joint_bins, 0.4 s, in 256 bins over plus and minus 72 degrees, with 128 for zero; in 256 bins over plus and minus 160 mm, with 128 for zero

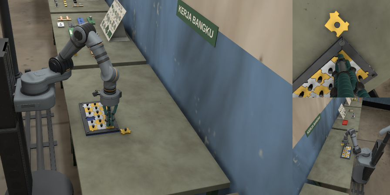R joints -25 72 32 115 -10 39 -60, 434 -179 27, 0 1 -100, 5 -100 -1, 12. Torso joints 760. Base. Camera 218 -1612 1074, 24 82 -52, 97 -24 6

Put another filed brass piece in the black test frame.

128 128 128 128 128 128 128 58 128 128 128 128
